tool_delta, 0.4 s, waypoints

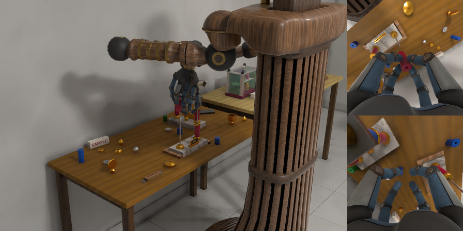R 76 840 2278, 1 100 0, -34 0 -94, 41, tips 0 -30 179, 30 0 179, 0 30 179, -30 0 179. L 24 704 2053, -28 96 1, -46 -13 -88, 24, tips 0 21 179, 23 -1 179, 0 -23 180, -22 0 179. Base. Camera 1713, 0 36 93, 100 1 0

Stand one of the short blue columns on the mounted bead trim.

R454510590500499513501t500500500i500500500m500500500r500500500 L520514511498502495485t500496498i496500498m500508497r506500497 B500500500
